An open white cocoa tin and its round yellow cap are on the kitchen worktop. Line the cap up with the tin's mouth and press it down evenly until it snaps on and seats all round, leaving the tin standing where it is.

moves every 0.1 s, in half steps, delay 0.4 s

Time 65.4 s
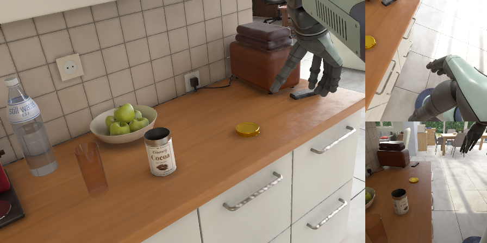C527 R550571413463592512584527548096t515488623i521606624m504606625r487607622l472604602e556537298

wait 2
Ri501500500r500489501l500498501
Ri502500500m501500500r500458494l502476507
Rm502500500r502436467l506446496
Rm502500500r503448447l507438468
Ri501500500r502476456l504462454
Rl502488462
Rl500500484
Rr500501495l501500494
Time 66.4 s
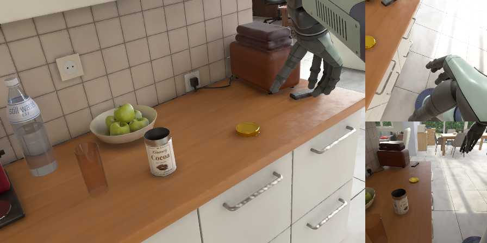C527 R550571413463592512584527548096t515488623i523605624m505606625r488551604l476564606e556537298

R498510514502498500500r500500498
R495524538504496498500r500500498
R494542568506492496500r500500498
R491558594510490494500r500500498
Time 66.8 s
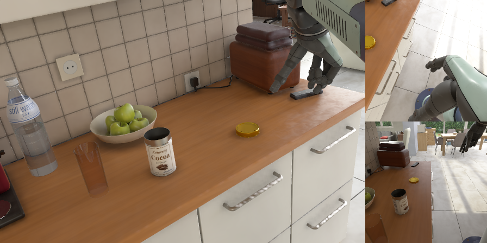C527 R550571413463592512584527548096t515488623i524605624m506606625r490540570l478538561e556537298

R490570610512488494500
R488576618514486494500
R488576620514486496500e493478598
R488576620514486496500
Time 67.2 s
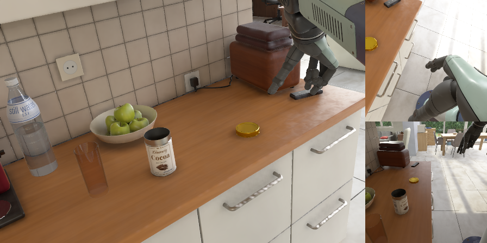C527 R550576420464592513583525550096t515488623i524605624m506606625r490540567l479539559e557534304

R486576621514486496500
R488578620514486494500
R486578621514486494500
R488580620514486494500
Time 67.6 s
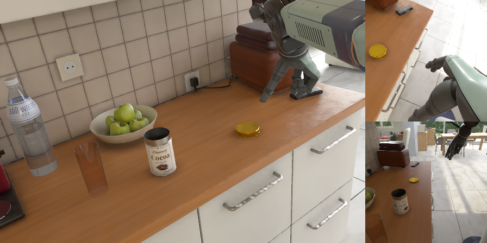C527 R548588439466593516579518558096t515488623i524605624m506606625r490540566l479539559e556530319

R488580620514486494500
R488582620514486494500
R488582618514486494500
R488584616514486494500
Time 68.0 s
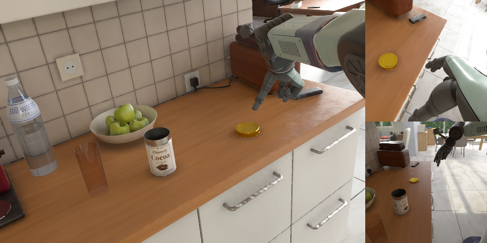C527 R546600459468593520575511566096t515488623i524605624m506606625r490540566l479539559e548532337

R488580605
R489574588506494498500
R492556560
R495532534
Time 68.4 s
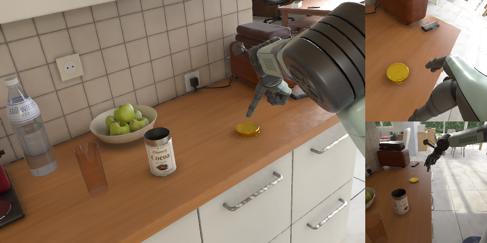C527 R543614479470592524569504572096t515488623i524605624m506606625r490540566l479539559e540540355

R498512512502500500500
hold
hold
hold
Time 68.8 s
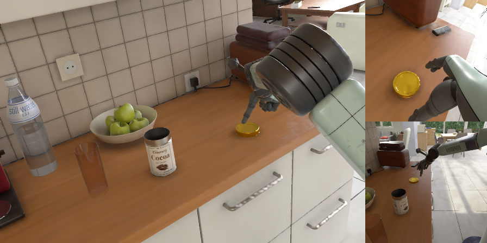C527 R542625493470592526566501575096t515488623i524605624m506606625r490540566l479539559e537547367

R495508518
R489520536e497520534
R484536555
R484546557
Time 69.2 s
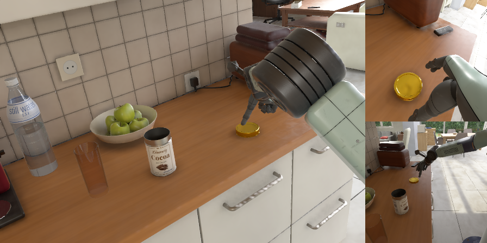C527 R542626494470592527567500575096t515488623i524605624m506606625r490540566l479539559e536547368

R486554547
R491556530
R496554514
R500546506t500505501i500493501m500495500
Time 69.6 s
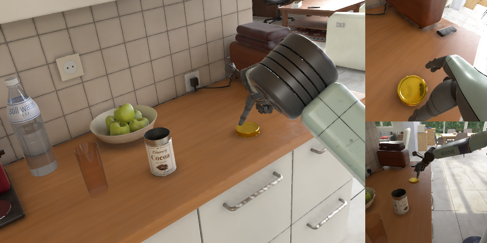C527 R540630501470592527566500575096t515488623i524605624m506606625r490540566l479539559e535552375

R500534502i500492501
R498524500i500493501m500495500
Rt500507500i500495500m500495500
Ri500495500m500495500
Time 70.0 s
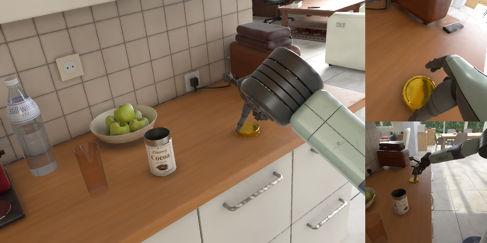C527 R539639505470592527567500575096t515489623i524604625m506605625r490540566l479539559e533557380

Rt500506500m500495500
R500500500t500506500i500496500m500495500
Rt500507500i500495500m500495500
Rt500502500i500501500m500495500
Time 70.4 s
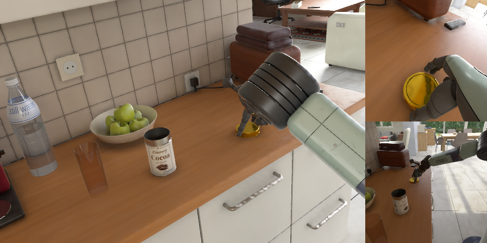C527 R538642505470592527567500575084t515497624i524594626m506598625r490540566l479539559e533559381

Rt500507501i500498500m500498500
Rt500515501i500494501m500495500r500500498l500501498
R500492498t500523500i499490500m500491499r500500497l501500497
R496476496t500523500i499490501m500489500l501500497
R484450489i499489500m500488499r500500497l501500498
R463422477t500519499i499492500r500500497l500500498
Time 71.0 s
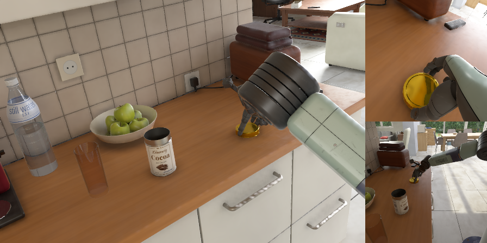C527 R538642505470592527567500575077t515501624i524592625m506595625r490540566l479539559e533559381

R443406462500494500500t500513498i500495499m500489499l500500498e498462442
R426404451500486500500t501514498r500500497l500500498e508452436
R418414443500478500500i500498500l500501498
R410424439500474500500r500501497l500501498
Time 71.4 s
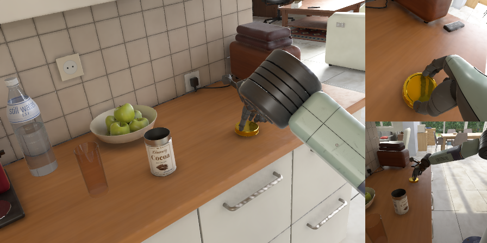C527 R536636503470592527567500575057t515514625i523581626m506592625r490540562l479539555e533556377

R404432437500472500500
R400436436500470500500r500501498l500501498
R398442434500470500500
R398446432500470500500
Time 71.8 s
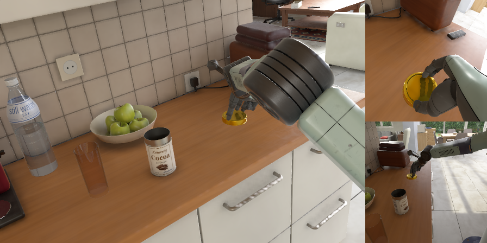C527 R523621495468592524559500581055t516515625i523578625m506592625r490540559l479540553e534549366

R396452432500470500500r500501499l500501499e519474457
R394454432500470500500e519476463
R402460435498472500500
R414466443498476500500r499502499
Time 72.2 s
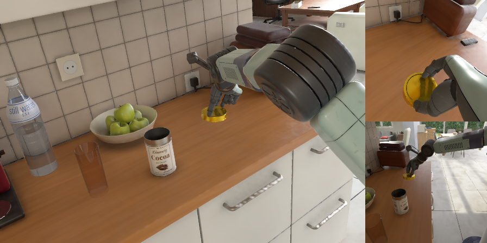C527 R506610483464592518544500590055t516515625i523578626m506592625r490541557l478541551e536543357

R439478460500484500500
R463488477500490500500
hold
hold
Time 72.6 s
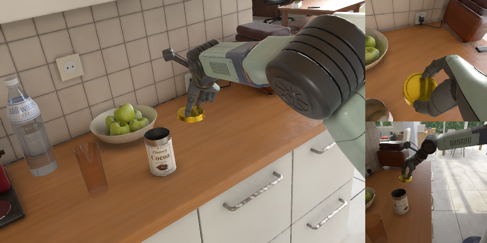C527 R490603472462592512529500596055t516515625i523578626m506592625r490542556l478542550e539540351

hold
hold
R486500492
R469500485500500498500
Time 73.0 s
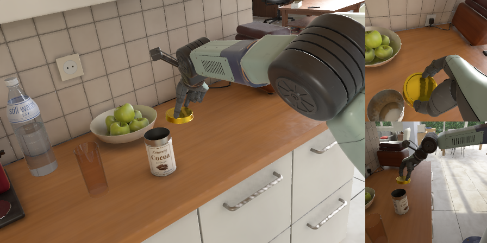C527 R485602469462592510525500597055t516515625i523578626m506592625r490543556l478542550e539540350

R447502474500500494500
R435504468502500492500
R429510464502500492500
R429514464502500492500
R443520472
R457524481500500494500e476522495
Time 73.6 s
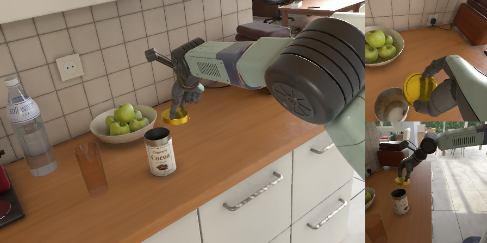C527 R480602467463592510525499597055t516515625i523578626m506592625r490543556l478542550e535542348

R478520491
R490510496
hold
hold
